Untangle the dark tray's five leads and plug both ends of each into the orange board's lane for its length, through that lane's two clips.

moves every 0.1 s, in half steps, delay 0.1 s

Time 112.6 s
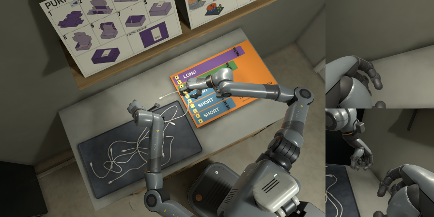C572 R516809372462588471409470529013t517526608i526567609m506544575r487540566e643784357 L452823356513599507576495435009t517472607i526435609m506456575r487459567e480787246

R509450496470536472500 L449492488487494520500
R509460496474530478500 L473496494493496513500
R507470497481520483500 L492498498
R502484499490510489500 L500498500
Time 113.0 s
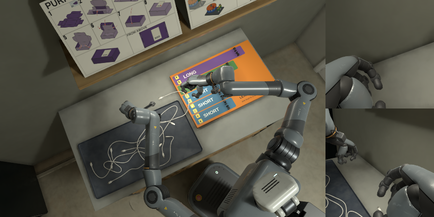C572 R518799371470587461416496554013t518526608i526567609m506544575r487540566e641774360 L442822353500600499579499439009t517472607i526435609m506456575r487459567e481782249

R500494500497504495500
R500500500
hold
hold
hold
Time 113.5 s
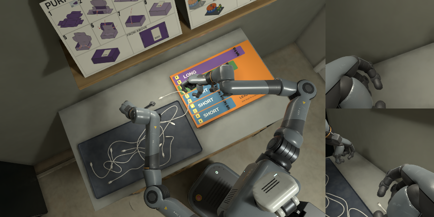C572 R518798371472587459418500557013t518526608i526567609m506544575r487540566e640772361 L442821353500600499579499439009t517472607i526435609m506456575r487459567e481782250

R500502498 L500502498
R500512500e502510500 L500512498e495508497
R500526500e500526500 L500526500e495522497
R500538500e500540500 L500540502e498538500
R498548500e500548500 L500550502e502548500
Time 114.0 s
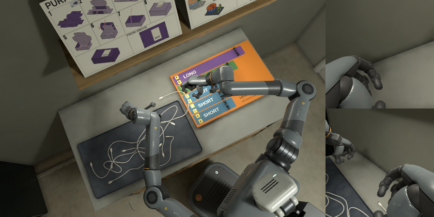C572 R518801371472587459418500557013t518526608i526567609m506544575r487540566e640775361 L442824353500600499579500439009t517472607i526435609m506456575r487459567e480785249

R500558500e500552498 L500558500e502554499
R500554500e502548499 L500554498e500550498
R500548500e500546500 L500546498e500546498
R500544500e500544500 L500542500e500544500
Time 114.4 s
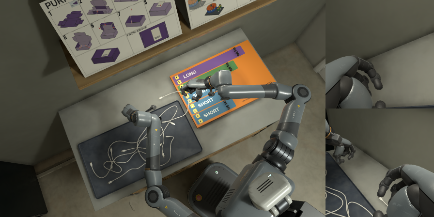C572 R518813371472587459418500557013t518526608i526567609m506544575r487540566e641786361 L442836353500600499579499439009t517472607i526435609m506456575r487459567e480796249

R500542498e500544500 L500542500e500544500
R500542498e500544500 L500542500e500544500
R500542500e500544500 L500542500e500542500
R500538500e500540500 L500538500e500540500
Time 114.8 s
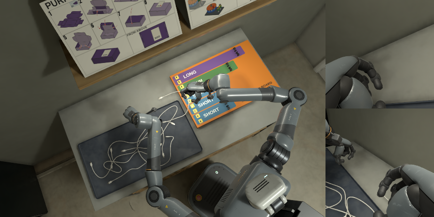C572 R518822371472587459418500557013t518526608i526567609m506544575r487540566e641796361 L442846353500600499579499439009t517472607i526435609m506456575r487459567e480806249

R500528500e500536500 L500530500e498536500
R500514500e500522500 L500514500e498522500
hold
hold
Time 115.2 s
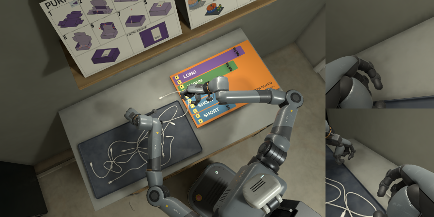C572 R518829371472587459418500557013t518526608i526567609m506544575r487540566e640803361 L442852353500600499579499439009t517472607i526435609m506456575r487459567e480813249

L502502499
hold
hold
B500500494
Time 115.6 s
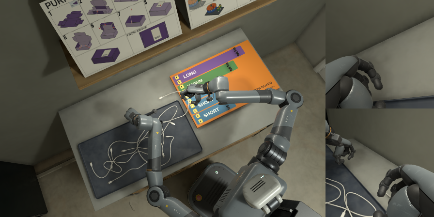C572 R518828371472587459418500557013t518526608i526567609m506544575r487540566e640803361 L442852353500600499579499439009t517472607i526435609m506456575r487459567e480813249

B500500480
L502500500 B500500461
R506502501 B500500446
L505500505 B500500440
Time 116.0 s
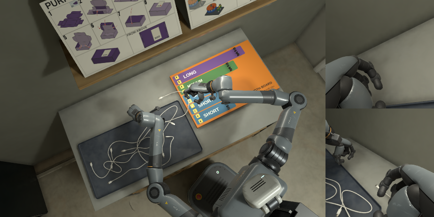C572 R525828374470587461421500561013t518526608i526567609m506544575r487540566e647803358 L448852360500600499576499434009t517472607i526435609m506456575r487459567e481813255

R504500501 L503498503 B500500443
B500500453
B500500470
L495502497
